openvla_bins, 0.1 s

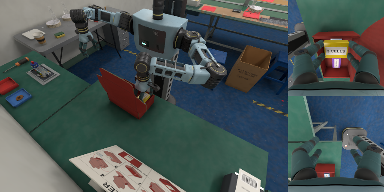R -366 -309 915, 1 62 78, 56 -65 51, 81, tips 19 -48 131, 19 49 131, -19 48 131, -19 -48 131. L -1 1 722, 2 63 78, -61 62 -49, 55, tips 19 36 131, 19 -35 131, -19 -35 131, -19 36 131. Base. Camera 1489, -1 -63 -78

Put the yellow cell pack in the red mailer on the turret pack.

128 128 128 128 128 128 185 128 128 128 128 128 128 128 128 128 128 128 128 121 124 132 128 128 127 92 128 128 128 128 128 128 128 128 128 128 128 128 128 128 128
